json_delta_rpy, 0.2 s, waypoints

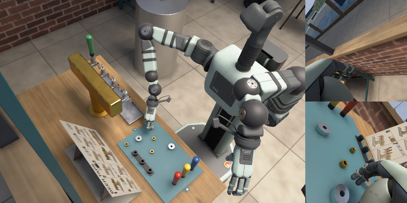R 387 -181 41, 6 6 -100, 75 65 8, 47, tips 13 10 104, 20 69 105, 5 69 105, -8 34 55. L 499 301 542, 1 0 -100, -66 -75 -1, 81, tips 13 10 103, 18 -89 104, 3 -89 105, -11 -90 102. Base. Camera 862 337 1237, -39 -43 -81, -80 60 7

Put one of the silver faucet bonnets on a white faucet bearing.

{"right": {"position": {"x": -0.1, "y": -0.4, "z": -8.7}, "rotation": {"roll": 0.1, "pitch": -0.2, "yaw": 0.0}, "thumb": {"thumb_x": 0.1, "thumb_y": -0.1, "thumb_z": 0.0}, "index": {"index_x": 0.0, "index_y": -0.3, "index_z": -0.3}, "middle": {"middle_x": -0.1, "middle_y": -0.8, "middle_z": 0.2}, "ring": {"ring_x": -0.8, "ring_y": 0.0, "ring_z": 0.1}}, "left": {"position": {"x": -0.5, "y": 0.2, "z": 0.0}, "rotation": {"roll": -0.1, "pitch": 0.0, "yaw": 0.0}}, "base": {"forward": 0.1, "left": -0.1, "turn_left": 0.0}}
